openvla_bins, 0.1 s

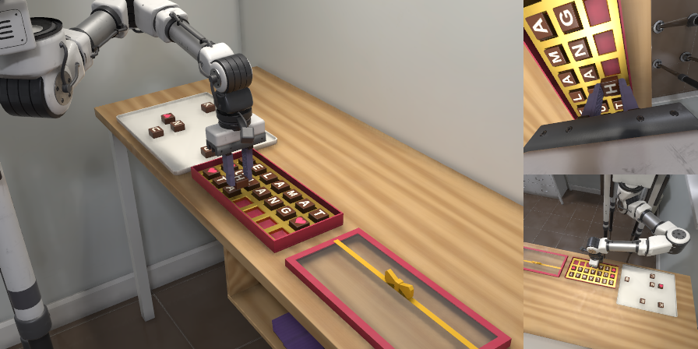R -46 4 1294, 5 87 50, -85 30 -43, 29. Base. Camera 706, -4 -87 -50

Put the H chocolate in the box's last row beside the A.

128 129 126 128 128 128 63 128 128 128
